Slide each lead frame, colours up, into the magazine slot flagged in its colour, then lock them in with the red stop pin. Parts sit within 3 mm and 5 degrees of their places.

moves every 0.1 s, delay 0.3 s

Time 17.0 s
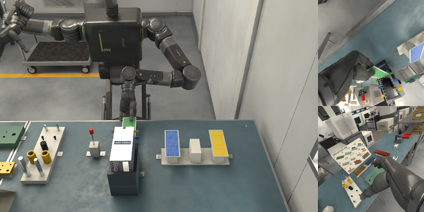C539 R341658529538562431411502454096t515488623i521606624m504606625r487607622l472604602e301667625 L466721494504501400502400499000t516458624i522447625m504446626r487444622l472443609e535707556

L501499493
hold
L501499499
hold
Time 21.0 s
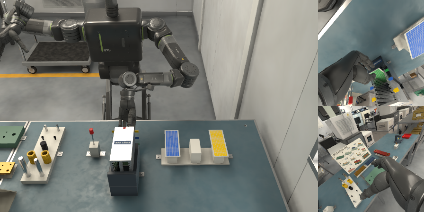C539 R341658529538562431411502454096t515488623i521606624m504606625r487607622l472604602e301667626 L467718474501524403501403476015t513468624i521438625m504437626r487437622l473434609e530697548

L501499477
L501499477
L501499478
L500499484
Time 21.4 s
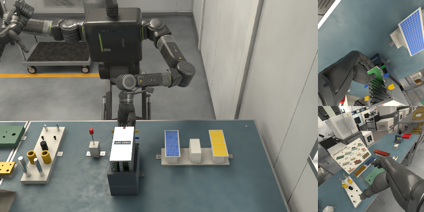C539 R341658529537562432411502454096t515488623i521606624m504606625r487607622l472604602e301667625 L467718465502528404500404472015t513468624i521438625m504437626r487437622l473434609e525695545

L501499491
Lm501500499
Lm501500500
hold
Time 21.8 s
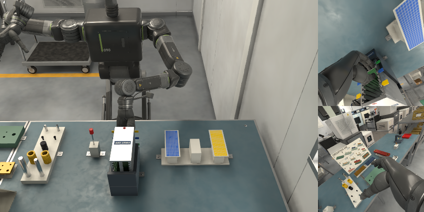C539 R341658529538562432411502454096t515488623i521606624m504606625r487607622l472604602e301667625 L467718458502528404500404472015t513468624i521438625m504438625r487437622l473434609e521694543

Lm500500501
L502499500m500500502
L502499510m499501502
L502500523498500500500m499501502
L501501538495500500500m499500500
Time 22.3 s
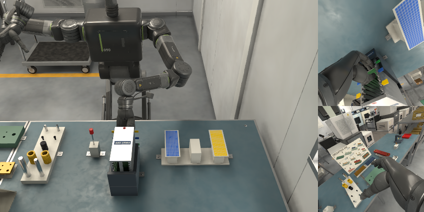C539 R341658529538562431411502454096t515488623i521606624m504606625r487607622l472604602e301667625 L467718458502528404500404472015t513468624i521438625m504438625r487437622l473434609e522693543

L502500547491500500500m500499499
L504501551489500500500
L509503549489500500500
L521505541490500501500
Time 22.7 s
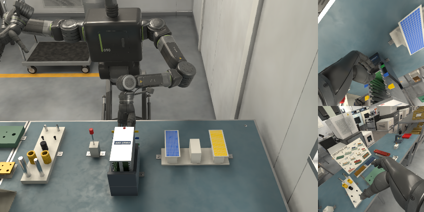C539 R341658529538562432411502454096t515488623i521606624m504606625r487607622l472604602e301667625 L467718472501520402500402480015t513468624i521438625m503438626r487437622l473434609e530697548

L535508530491500500500
L544509517494500500500
L548510507496500500500
L550510501497500500500
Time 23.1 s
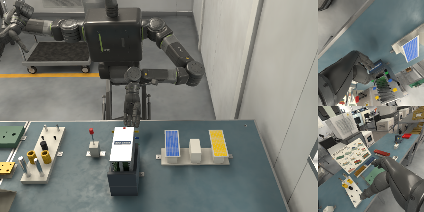C539 R341658529538562432411502454096t515488623i521606624m504606625r487607622l472604602e301667626 L476719490501505400500400495015t513468624i521438625m504438626r487437622l473434609e543702559

L549509499498500500500
L547507497
L542505495
L532503495
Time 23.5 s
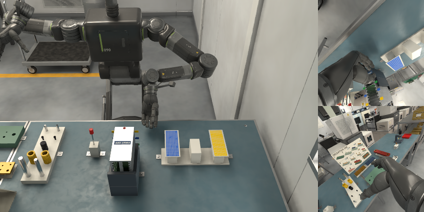C539 R341658529538562431411502454096t515488623i521606624m504606625r487607622l472604602e301667626 L497724492501500400500400500015t513468624i521438625m504438626r487437622l473434609e559698576

L522502496
L513501497
L507500498
L504500499
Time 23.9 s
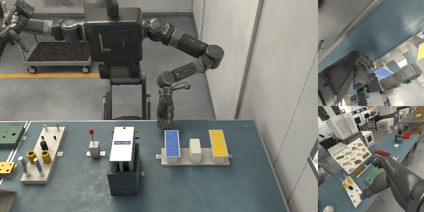C539 R341658529537562431411502454096t515488623i521606624m504606625r487607622l472604602e301667626 L511725490501500400500400500015t513468624i521438625m504438626r487437622l473434609e566694585

hold
hold
hold
hold
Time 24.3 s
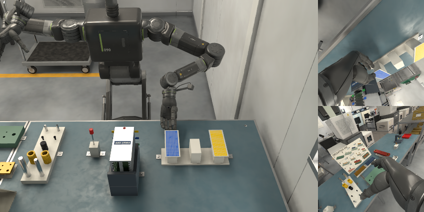C539 R341658529537562431411502454096t515488623i521606624m504606625r487607622l472604602e301667626 L513726490501500400500400500015t513468624i521438625m504438626r487437622l473434609e567693586

hold
L499500499
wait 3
L500499489499500500500
L500499479
L500500477
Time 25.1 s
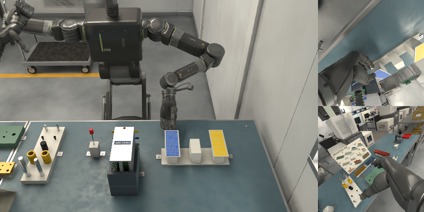C539 R341658529537562431411502454096t515488623i521606624m504606625r487607622l472604602e301667626 L512726489501500400500400500015t513468624i521438625m504438626r487437622l473434609e567693586

L500500480
L501500486
L501499492
hold
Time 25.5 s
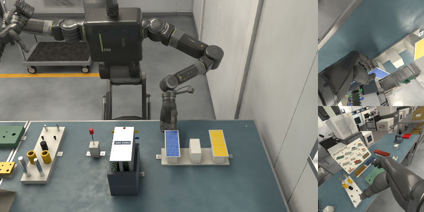C539 R341658529537562431411502454096t515488623i521606624m504606625r487607622l472604602e301667626 L512726481501500400500400500015t513468624i521438625m504438626r487437622l473434609e564695581

hold
L500500500
hold
Lt500493500i500506500m500507500r500506500l500507500
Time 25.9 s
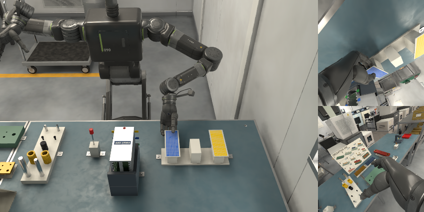C539 R341658529537562431411502454096t515488623i521606624m504606625r487607622l472604602e301667626 L512726478501499400500400501015t513468624i521438625m504438626r487437622l473434609e563695580

Lt501488499r500507500
Li500506499m500507499r500507499l500507500
Li500506499l500504500
Lt501496499
Lt501495497i499507498m501503499
Lt502492496i499509497m501504500
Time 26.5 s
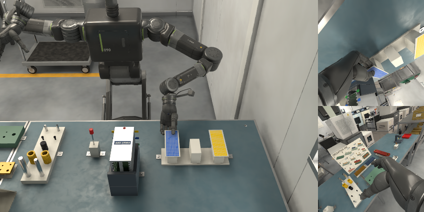C539 R341658529537562431411502454096t515488623i521606624m504606625r487607622l472604602e301667626 L512726478501499400500400501000t513459624i521444625m504444625r487445622l472442609e563695580

Lt502491495i499510495r501501500
Lt503488495i499510495m500504499
Lt504485495r501501501
Lt505482495m500502498
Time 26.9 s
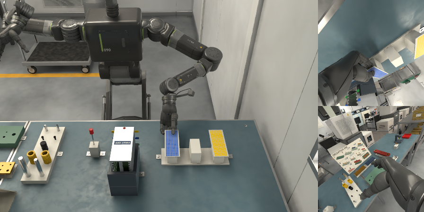C539 R341658529537562431411502454096t515488623i521606624m504606625r487607622l472604602e301667626 L512726478501500400500400500000t514460623i521448625m505446626r487445621l472443609e563695580

hold
hold
L501493509
L500486520
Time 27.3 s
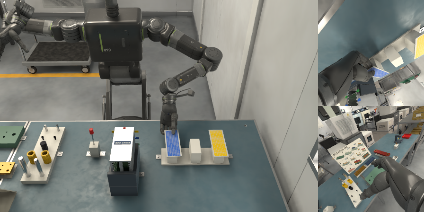C539 R341658529537562431411502454096t515488623i521606624m504606625r487607622l472604602e301667626 L512726478501500400500400500000t514458624i520447624m504445626r488445623l472443609e563695580

L496486531
L488489537
L473491532
L459490523499501501500
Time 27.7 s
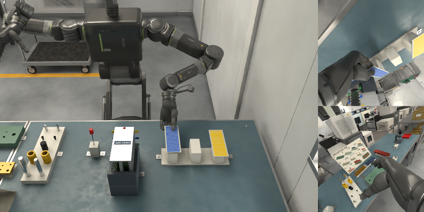C539 R341658529538562432411502454096t515488623i521606624m504606625r487607622l472604602e301667626 L512722484501500400500400500000t514457624i520446624m504445626r488445623l472443609e565694582

L450491515499502502500
L447491511
L448490510499501501500
L448490510499502501500
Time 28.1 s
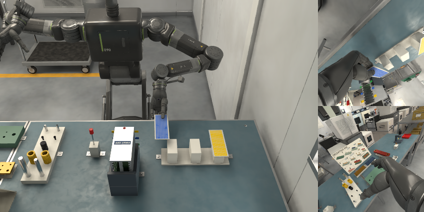C539 R341658530537562431411502454096t515488623i521606624m504606625r487607622l472604602e301667626 L498718497500499400501400501000t514457624i520446624m504445626r488445623l472443609e564695581

L453492506
L461493500499501501500
L476495491
L489498485
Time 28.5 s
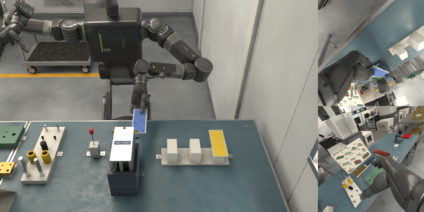C539 R341658529537562431411502454096t515488623i521606624m504606625r487607622l472604602e301667626 L473714501498498400503400502000t514457624i520446624m504445626r488445623l472443609e545703561

L498499486
L501499491
L501499496
hold
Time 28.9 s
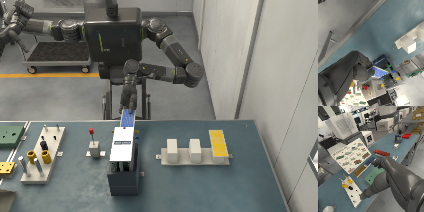C539 R341658529537562432411502454096t515488623i521606624m504606625r487607622l472604602e301667625 L466713496497497400503400503000t514457624i520446624m504445626r488445623l472443609e538704556

hold
hold
hold
hold
L502500500
